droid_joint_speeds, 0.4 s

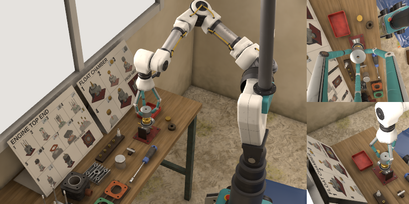R joints 121 23 -105 113 109 -77 -43, 524 13 156, 0 0 -100, -61 79 0, 46, tips 0 -29 199, 25 15 199, -26 15 199. Torso joints 264. Camera -106 1427 1544, 29 -70 -65, -93 -38 -1

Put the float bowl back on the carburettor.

[-0.07, 0.00, -0.05, 0.03, -0.09, 0.06, 0.03, 0.82, 0.000, 0.000, 0.000, 0.000, 0.000, 0.000, 0.000, 0.000, 0.000, 0.000]
